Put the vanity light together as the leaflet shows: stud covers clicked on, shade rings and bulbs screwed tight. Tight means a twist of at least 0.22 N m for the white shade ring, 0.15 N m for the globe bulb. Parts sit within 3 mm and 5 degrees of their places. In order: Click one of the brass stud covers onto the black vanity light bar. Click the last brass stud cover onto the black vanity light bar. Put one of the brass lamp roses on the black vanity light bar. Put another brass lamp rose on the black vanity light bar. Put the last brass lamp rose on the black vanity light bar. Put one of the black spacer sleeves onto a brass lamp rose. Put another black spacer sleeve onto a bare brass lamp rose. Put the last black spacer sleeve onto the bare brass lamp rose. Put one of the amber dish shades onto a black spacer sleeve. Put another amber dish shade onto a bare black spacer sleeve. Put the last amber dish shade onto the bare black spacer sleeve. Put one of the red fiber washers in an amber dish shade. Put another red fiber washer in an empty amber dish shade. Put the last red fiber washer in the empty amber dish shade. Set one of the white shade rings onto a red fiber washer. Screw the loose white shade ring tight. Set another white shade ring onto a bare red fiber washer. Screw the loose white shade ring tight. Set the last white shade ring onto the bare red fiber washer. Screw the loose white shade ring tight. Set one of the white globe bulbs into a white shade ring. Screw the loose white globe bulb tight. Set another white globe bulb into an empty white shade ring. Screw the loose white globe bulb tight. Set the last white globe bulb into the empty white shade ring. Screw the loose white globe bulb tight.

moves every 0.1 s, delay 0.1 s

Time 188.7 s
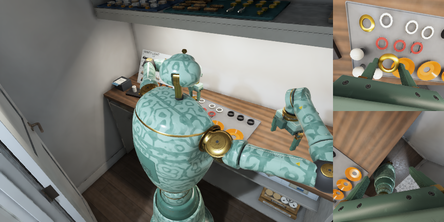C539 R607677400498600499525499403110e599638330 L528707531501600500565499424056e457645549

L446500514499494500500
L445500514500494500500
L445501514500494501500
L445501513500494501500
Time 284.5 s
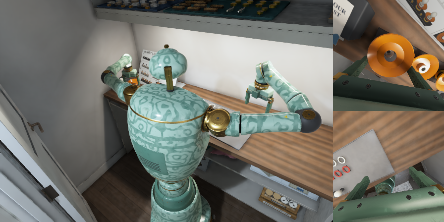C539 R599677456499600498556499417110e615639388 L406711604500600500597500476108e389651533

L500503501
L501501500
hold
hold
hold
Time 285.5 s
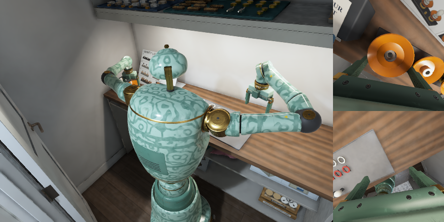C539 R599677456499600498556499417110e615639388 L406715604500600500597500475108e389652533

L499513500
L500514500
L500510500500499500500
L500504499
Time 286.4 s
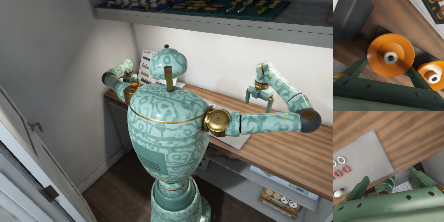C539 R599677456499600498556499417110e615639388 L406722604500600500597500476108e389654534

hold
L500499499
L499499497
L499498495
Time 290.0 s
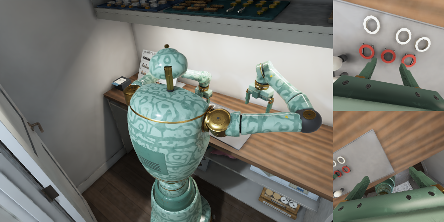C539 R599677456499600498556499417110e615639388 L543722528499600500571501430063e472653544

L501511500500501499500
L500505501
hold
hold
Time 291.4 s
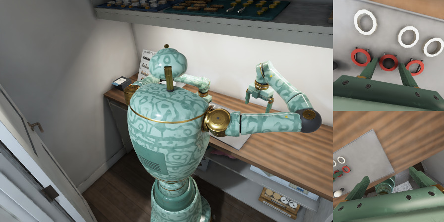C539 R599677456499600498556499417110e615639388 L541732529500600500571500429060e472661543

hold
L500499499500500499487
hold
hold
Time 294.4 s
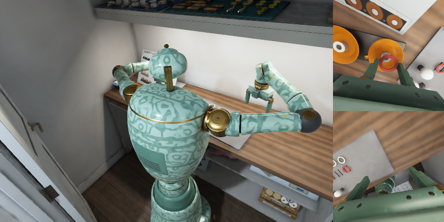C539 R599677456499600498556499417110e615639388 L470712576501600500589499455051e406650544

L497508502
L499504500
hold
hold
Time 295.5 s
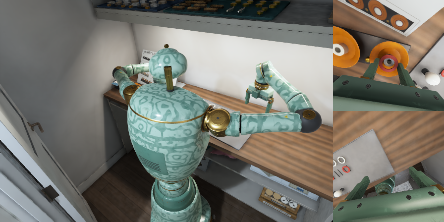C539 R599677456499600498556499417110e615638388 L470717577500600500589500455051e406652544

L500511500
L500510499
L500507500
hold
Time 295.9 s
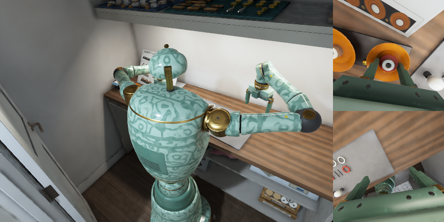C539 R599677456499600498556499417110e615638388 L470721577500600500589500455051e406654544

L499501499
L499500499
hold
hold
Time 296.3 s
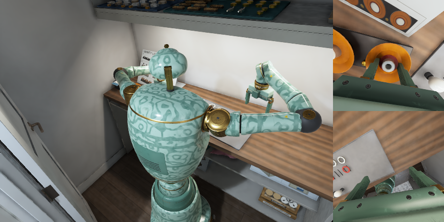C539 R599677456499600498556499417110e615638388 L470723577500600500589500455051e406654544

L500499500500499500510
L500499500500499500505
hold
hold
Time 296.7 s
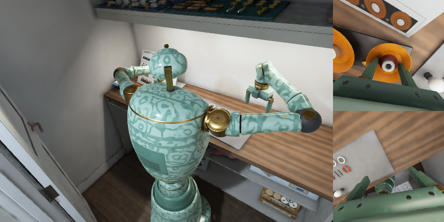C539 R599677456499600498556499417110e615638388 L470722577500600500590500456056e406654544

L500497499
L500491499
L502483498500501500500
L505477496
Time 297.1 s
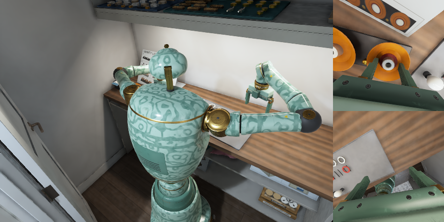C539 R599677456499600498556499417110e615639388 L470720577500600500590500456056e406654544

L515478489500502500507
L527484480500503500500
L536491473500504500500
L541495469500505500500
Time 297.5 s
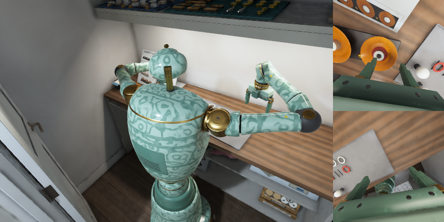C539 R599677456499600498556499417110e615638388 L479712571500600500588500453063e409650546

L543498467500506500500
L544499467500506500500
L545500468500506500500
L545500467500506500500
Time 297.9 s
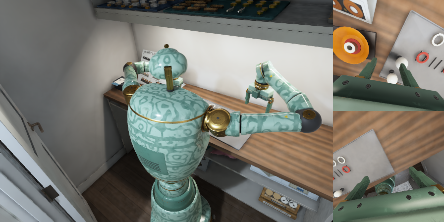C539 R599677456499600498556499417110e615638388 L498711557500600500584500445063e423649550

L544500467500506500500
L544499467500506500500
L545500468500506499500
L545501468500506499500
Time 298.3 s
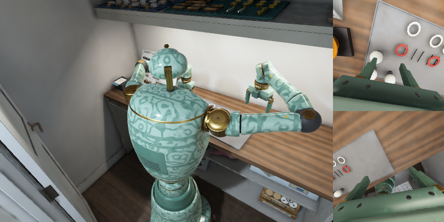C539 R599677456499600498556499417110e615638388 L517711543499600500579501438063e443648551

L544502468500506499500
L545504467500506499500
L545507468500505499500
L544511469501505500500
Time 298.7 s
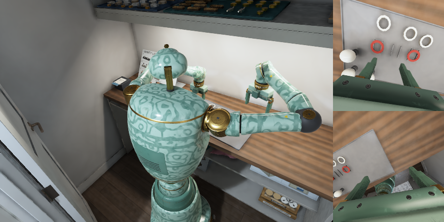C539 R599677456499600498556499417110e615638388 L537713528500600500573500432063e464648547

L539516472501505499500
L533522476500504499500
L522524484500503499500
L510521493500502499500
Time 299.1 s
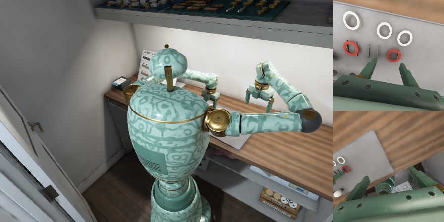C539 R599677456499600498556499417110e615638388 L552721517499600500569501427063e482653538

L503514499
L500507501
L499503500
L499501500
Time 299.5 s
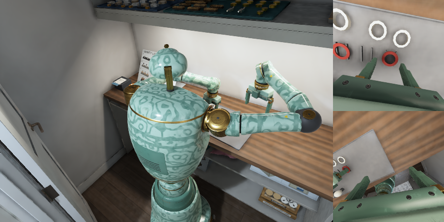C539 R599677456499600498556499417110e615638388 L554726516500600500568500426063e485657536

hold
hold
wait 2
L501505499500500500497
L503511499500500500497
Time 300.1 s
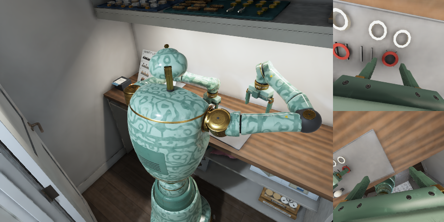C539 R599677456499600498556499417110e615638388 L554726516500600500568500426063e485658536

L503514499
L502513499
L500508499
L500504500
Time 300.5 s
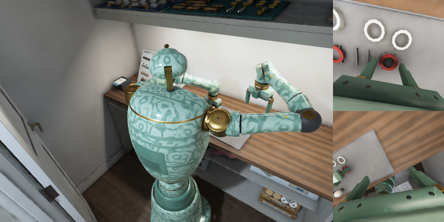C539 R599677456499600498556499417110e615638388 L555731516500600500568500426060e486661534

L500501500
hold
L499499499500500500487
hold
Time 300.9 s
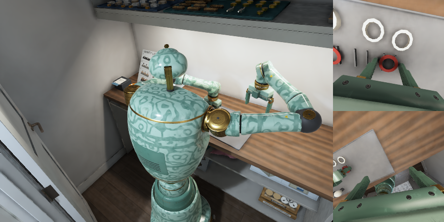C539 R599677456499600498556499417110e615638388 L555733516500600500568500426060e486662534

L500500500
hold
hold
L499500500500500500495
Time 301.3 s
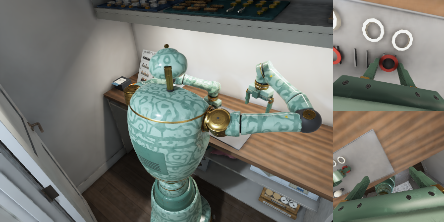C539 R599677456499600498556499417110e615638388 L555733516500600500568500426051e486662534

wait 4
L500493500
L499486500
L494476503500499500500
L487470507500498500500
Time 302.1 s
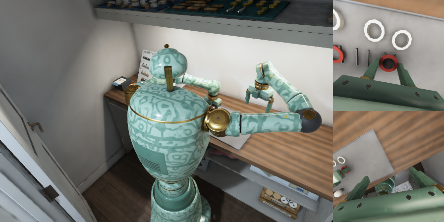C539 R599677456499600498556499417110e615638388 L555730516500600500568500426051e486660535

L478470513500497500500
L470474517500496500500
L465480521500496501500
L462484524499496501500
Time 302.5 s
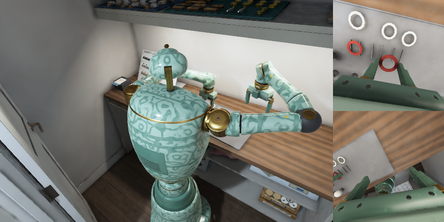C539 R599677456499600498556499417110e615639388 L547718521501600500571500429051e477652541

L459488525499496501500
L457490525500496501500
L456493526500495501500
L456494527499495501500
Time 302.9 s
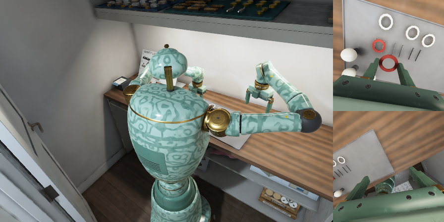C539 R599677456499600498556499417110e615639388 L532713530501600500574500433051e459647549

L455496527499495501500
L454497528500495500500
L453498529500495500500
L453498529500494501500
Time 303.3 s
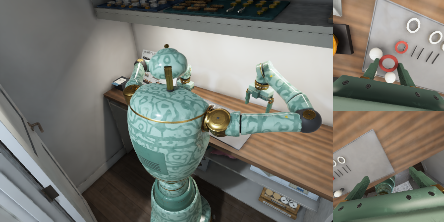C539 R599677456499600498556499417110e615639388 L513711542500600500579500438051e439646551

L453499529500494501500
L452500529500494500500
L451500529500494500500
L452500530500494500500
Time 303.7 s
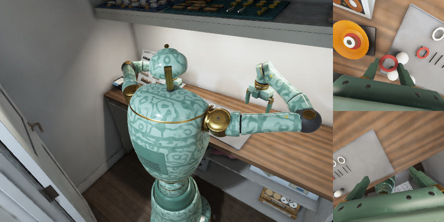C539 R599677456499600498556499417110e615639388 L491710556501600500584500446051e418647549

L453500530500495501500
L453500530500495501500
L453500530500494500500
L453500530500494500500
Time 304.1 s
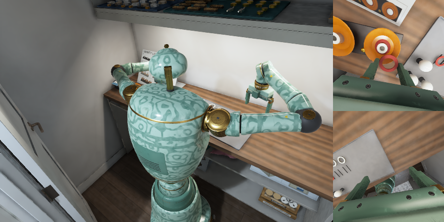C539 R599677456499600498556499417110e615639388 L470710569500600500588500453051e402648542

L452500530501494500500
L453499530501495500500
L453499530500495500500
L453500530500495500500
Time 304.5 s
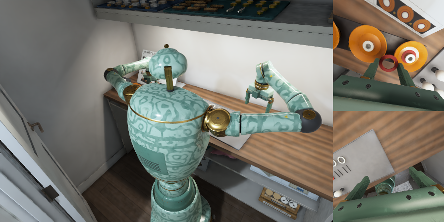C539 R599677456499600498556499417110e615639388 L452710581501600500592499460051e392650536

L453500530501495500500
L453500530501495501500
L453499530501495501500
L454499531501495500500
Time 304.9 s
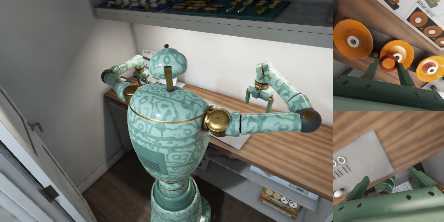C539 R599677456499600498556499417110e615639388 L429710595501600499595499468051e389651534

L458503528501496500500
L464506524501497501500
L477508517501498501500
L489510509501498501500
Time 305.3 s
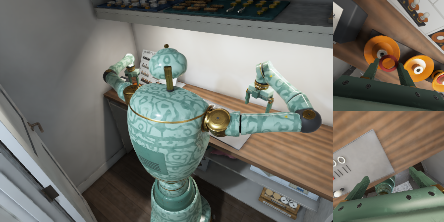C539 R599677456499600498556499417110e615639388 L410712606501600499596499473051e392652536

L497508503
L499504500
L500501500
hold
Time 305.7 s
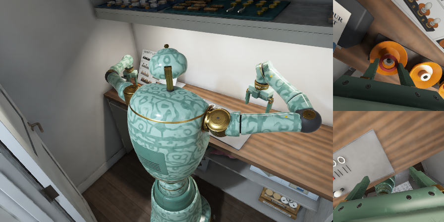C539 R599677456499600498556499417110e615638388 L407715609500600500597500475051e394653537

L501500500
hold
hold
L500503499
L500507500
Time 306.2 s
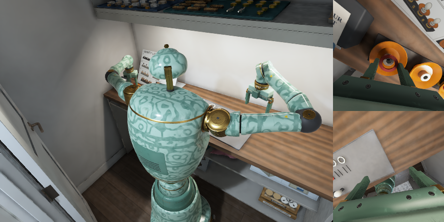C539 R599677456499600498556499417110e615638388 L407715609500600500597500475051e394653537

L500510500
L500511500
L500511500
L500510499
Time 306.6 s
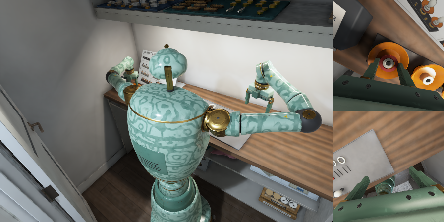C539 R599677456499600498556499417110e615638388 L407719609500600500597500475051e395654538

L500507499
L500503500
L500501500
hold
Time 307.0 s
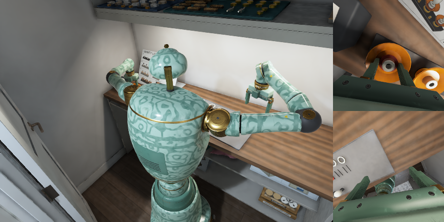C539 R599677456499600498556499417110e615638388 L407722609500600500597500475051e395655538

hold
L500499500500500500510
L500499500500500500505
hold
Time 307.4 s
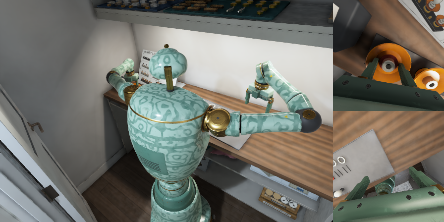C539 R599677456499600498556499417110e615638388 L407723609500600500597500475057e395655538

hold
L500499499
L500494499
L500488499
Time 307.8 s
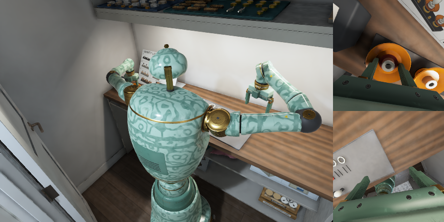C539 R599677456499600498556499417110e615638388 L407722609500600500597500475056e395655538

L504480497500501500500
L510476493500502500507
L523480486500503500500
L535488479500503500500e491492494
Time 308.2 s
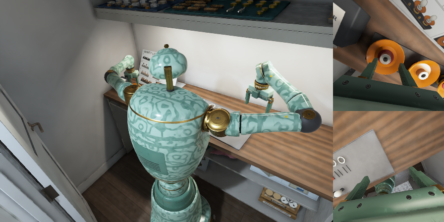C539 R599677456499600498556499417110e615638388 L410714607500600500596500473063e393653537

L543494474499504500500
L547497472499504500500
L548499471499505500500
L549500471499505500500
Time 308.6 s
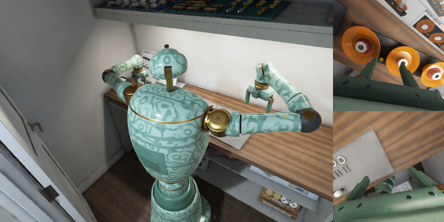C539 R599677456499600498556499417110e615639388 L429711596499600501595501468063e390651535

L549500471499506500500
L550500471499506499500
L549500471499505499500
L549500471499506500500
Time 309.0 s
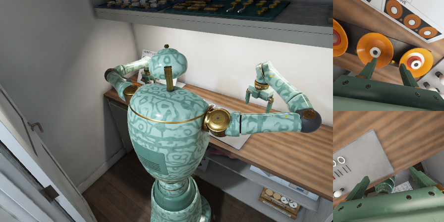C539 R599677456499600498556499417110e615639388 L450711584500600500592500460063e394651537

L549500471500506500500e522495513
L549500471500506500500
L548500472499506500500
L549500472499506500500
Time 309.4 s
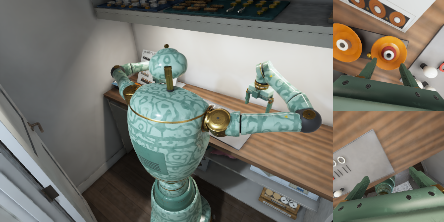C539 R599677456499600498556499417110e615638388 L472711572499600501588501452063e403649543

L549499472500506499500
L548499472500505499500
L548499472500505500500
L548500472500506500500
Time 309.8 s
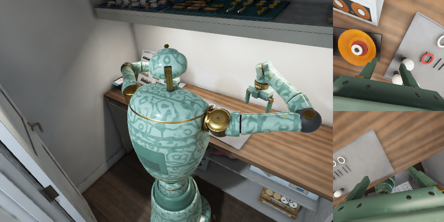C539 R599677456499600498556499417110e615638388 L493711560500600500584500445063e419649549

L549502472500506499500
L548504473500505499500
L547508474500504500500
L544513475500504500500
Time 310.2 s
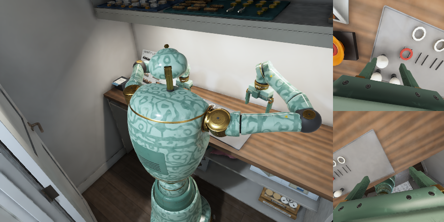C539 R599677456499600498556499417110e615638388 L514713548500600500579500439063e439648551

L533520481500504499500
L520526488500503499500
L509524495
L502518499
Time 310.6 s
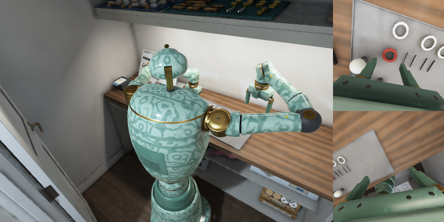C539 R599677456499600498556499417110e615638388 L527722541499600499576500435063e455653550

L500511501
L499505501
L499502500
hold
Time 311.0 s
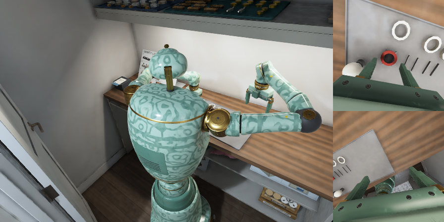C539 R599677456499600498556499417110e615639388 L527726541500600500576500435063e456656549

hold
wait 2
L501505500501500500497
L502511501501500500497
L502514501
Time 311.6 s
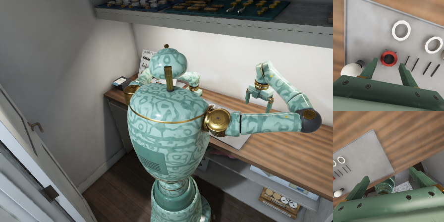C539 R599677456499600498556499417110e615639388 L527728541500600500576500435060e456657549

L501512501
L500508501
L500504500
hold
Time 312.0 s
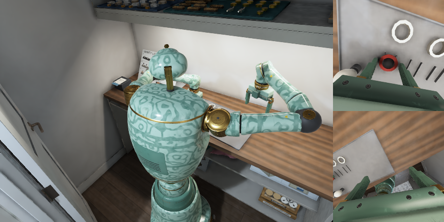C539 R599677456499600498556499417110e615639388 L528732542500600500576500435060e457660549

L499500500
L499500500500500500487
hold
hold
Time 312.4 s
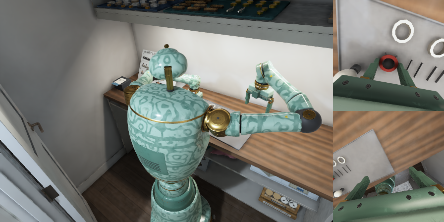C539 R599677456499600498556499417110e615639388 L528733542500600500576500435051e457661549

hold
L500499500500500500495
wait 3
L499494499
L499487499
L499477500
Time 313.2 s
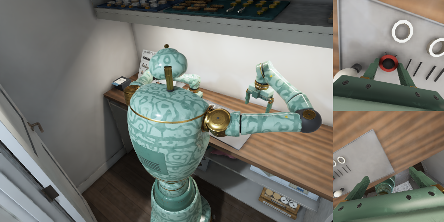C539 R599677456499600498556499417110e615639388 L528731542500600500576500435051e457660549

L496470502500499500500
L487468506499498500500
L478471512499497500500
L470478517499496500500
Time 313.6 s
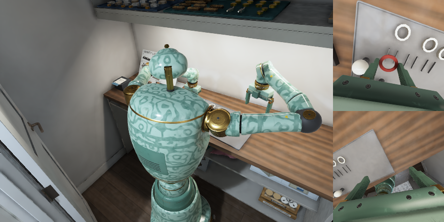C539 R599677456499600498556499417110e615639388 L524719544500600500577500436051e453653550

L465484519500496501500
L461488521500496501500
L459491522500495500500
L458493524500495500500
